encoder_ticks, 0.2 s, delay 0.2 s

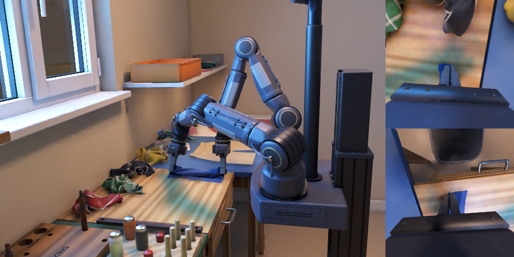R joints -11 29 -17 133 -9 19 5, 321 -184 794, 0 16 -99, 0 99 16, 4. L joints -33 86 24 43 -60 73 -118, 555 -183 793, 25 15 -96, 0 -99 -16, 3. Torso joints 467. Base. Camera 41 1355 1353, 25 -94 -23, -97 -25 -4
1919,2379,1854,3561,1944,2260,2103,4,1672,3023,2323,2537,1366,2876,711,3,467,0,0,2048

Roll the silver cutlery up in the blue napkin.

1864,2408,1775,3558,1901,2241,2139,4,1671,3040,2333,2527,1369,2824,726,4,466,0,0,2048
